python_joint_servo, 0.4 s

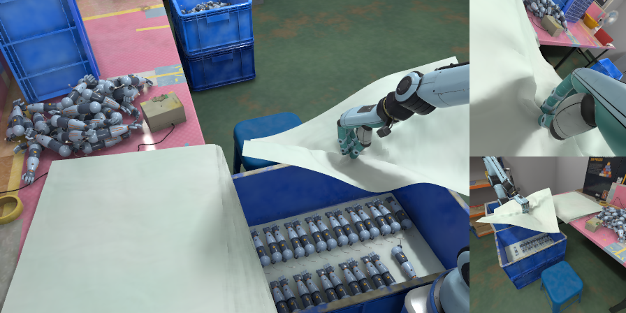R joints -11 -17 10 135 42 21 -59, 645 147 856, 1 1 -100, 82 57 1, 0, tips 20 50 146, 25 64 150, 3 56 149, -14 56 142, -33 60 130. Camera -113 587 1654, 72 -12 -68, -24 -97 -8
arm.servo_j([-0.197, -0.294, 0.181, 2.357, 0.732, 0.373, -1.025])
arm.gripper.move(0.000)
arm.move_thumb(0.020, 0.050, 0.146)
arm.move_index(0.025, 0.064, 0.150)
arm.move_middle(0.003, 0.056, 0.149)
arm.move_ring(-0.014, 0.056, 0.142)
arm.move_little(-0.033, 0.060, 0.130)

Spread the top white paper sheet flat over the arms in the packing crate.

arm.servo_j([-0.196, -0.315, 0.318, 2.338, 0.921, 0.299, -1.225])
arm.move_thumb(0.023, 0.086, 0.126)
arm.move_index(0.023, 0.039, 0.138)
arm.move_middle(0.006, 0.046, 0.142)
arm.move_ring(-0.014, 0.055, 0.142)
